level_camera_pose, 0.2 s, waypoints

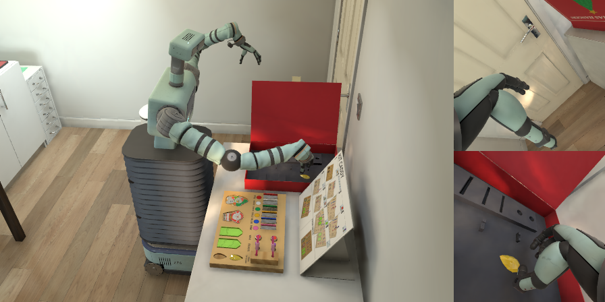R 313 1216 1494, 0 100 0, 64 0 77, 21, tips 14 16 91, 14 63 91, 5 36 62. L 86 968 2128, 0 100 0, -99 0 14, 81, tips 13 11 103, 18 -89 104, 4 -89 105. Base. Camera 1266, -2 59 81, 100 4 0
R578804624500600500564500577021t500500500i500500500m500500500 L522742782500600500401500514081t500500500i500500500m500500500 B500500500

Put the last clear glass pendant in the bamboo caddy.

R578810624500600500564500577020i500500501 Li499499500
